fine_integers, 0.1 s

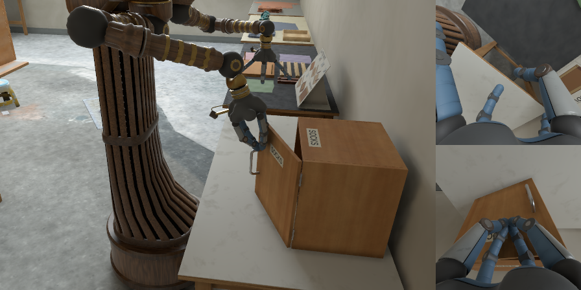R 512 -544 1067, 37 -1 -93, 67 70 26, 1, tips 0 -11 180, 12 -1 181, 1 10 181, -11 0 181. L 514 432 980, 0 0 -100, 5 100 0, 40, tips 0 30 179, 146 0 158, 0 -29 179, -145 0 158. Base. Camera 505 -1692 1655, -10 88 -46, 99 12 2
51238,-54354,106732,10847,25647,1986,125,0,-1113,18004,1222,-79,18057,74,972,18059,-1118,-29,18092,51384,43241,97956,-855,-31396,-15,3979,0,2996,17905,14583,1,15761,-23,-2943,17902,-14547,1,15769,0,0,0

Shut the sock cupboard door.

54116,-52797,106791,10366,24448,2667,0,0,-534,17717,472,-118,17658,146,193,17652,-247,-27,17629,51402,43224,97938,-856,-31396,-12,3961,0,3005,17910,14558,1,15774,-24,-2986,17908,-14578,0,15742,1,-10,1
